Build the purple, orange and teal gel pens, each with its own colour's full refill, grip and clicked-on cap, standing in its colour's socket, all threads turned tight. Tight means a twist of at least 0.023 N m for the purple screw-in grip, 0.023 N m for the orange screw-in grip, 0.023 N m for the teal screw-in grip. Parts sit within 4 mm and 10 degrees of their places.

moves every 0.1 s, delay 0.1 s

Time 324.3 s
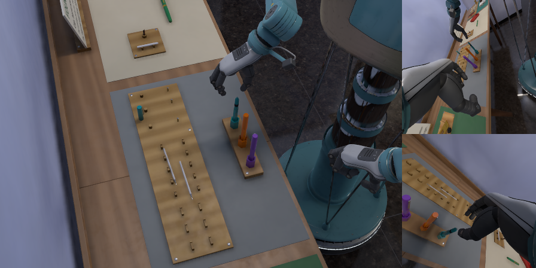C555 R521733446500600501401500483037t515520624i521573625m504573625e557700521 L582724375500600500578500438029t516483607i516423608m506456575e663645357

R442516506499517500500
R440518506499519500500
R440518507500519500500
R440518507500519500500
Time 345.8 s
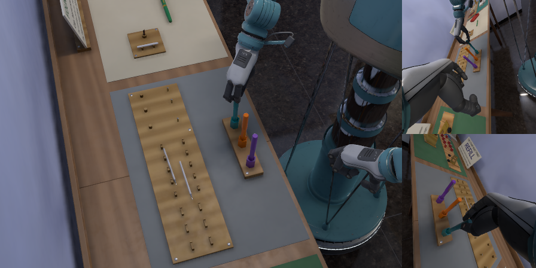C555 R526741446496600498447496415005t515535624i521555625m504556625e544688540 L582724375500600500578500438029t516483607i516423608m506456575e663645357

hold
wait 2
Rt500508498i500495498m501497499
Rt500501500i500499500m500499500
Rt500499500i500501500m500501500
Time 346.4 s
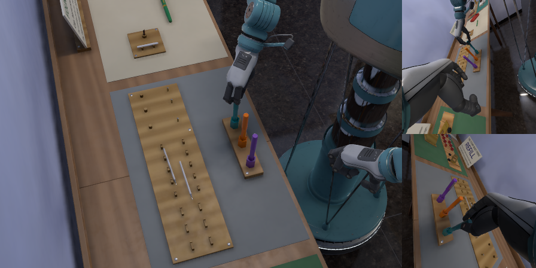C555 R526742446496600498447496415005t515535624i521555625m504556625e545688540 L582724375500600500578500438029t516483607i516423608m506456575e663645357

Rt500499500i500502500m500502500
Rt500499499i500502499m500503499
Rt500498500i500503500m500503500
Rt500491500i500510500m500510500
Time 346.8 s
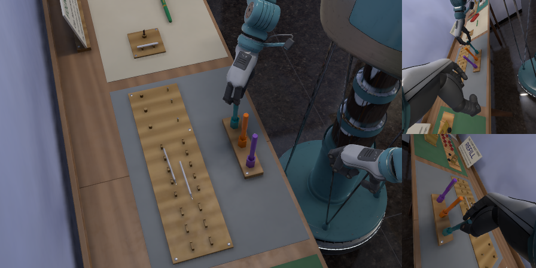C555 R526742446496600498447496415010t516533624i521558625m504558625e545688540 L582724375500600500578500438029t516483607i516423608m506456575e663645357

Rt500486500i500515500m500514500
Rt500485500i500516500m500516500
Rt500491500
hold
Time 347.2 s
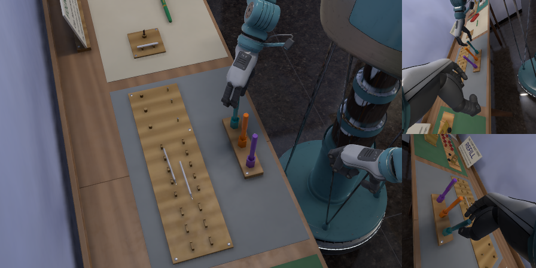C555 R526742446496600498447496415035t516521624i521571625m504572625e545688540 L582724375500600500578500438029t516483607i516423608m506456575e663645357

hold
hold
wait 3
R500493500e495497502
R500481500e491494502
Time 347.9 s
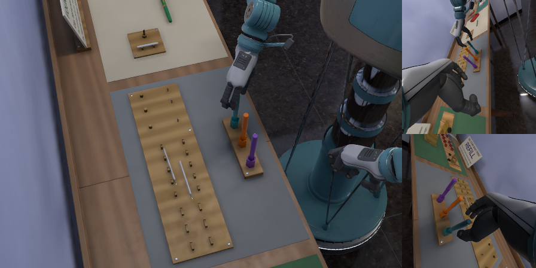C555 R526742446496600498447496415045t515517624i521576625m504577625e545688540 L582724375500600500578500438029t516483607i516423608m506456575e663645357

R500470500e489492502
R500462500e488492501
R500462501e487492500
R500468500e489494499
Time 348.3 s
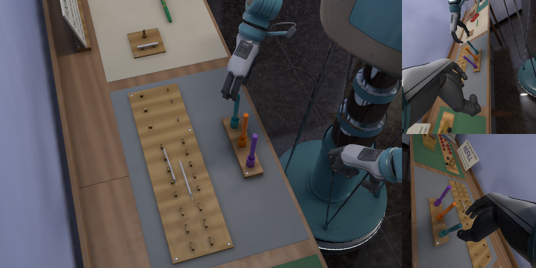C555 R526731446496600498447496415045t515517624i521576625m504577625e540685541 L582724375500600500578500438029t516483607i516423608m506456575e663645357

R500480500e492496498
R500492500500500500500
R500498500
hold
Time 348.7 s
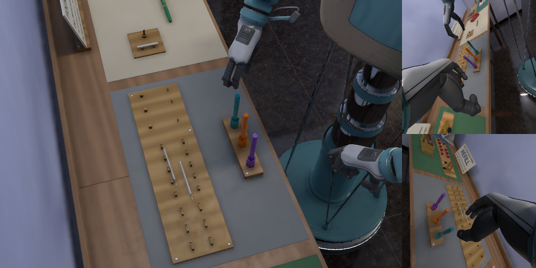C555 R526721446496600498447496415045t515517624i521576625m504577625e537683540 L582724375500600500578500438029t516483607i516423608m506456575e663645357

hold
hold
hold
hold
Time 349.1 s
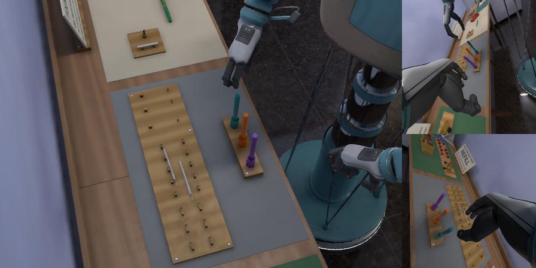C555 R526721446496600498447496415045t515517624i521576625m504577625e537683540 L582724375500600500578500438029t516483607i516423608m506456575e663645357

hold
hold
hold
hold
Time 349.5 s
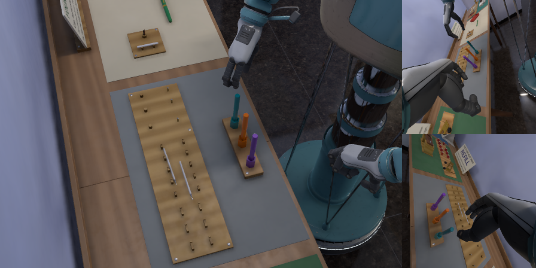C555 R526721446496600498447496415045t515517624i521576625m504577625e537683540 L582724375500600500578500438029t516483607i516423608m506456575e663645357

done
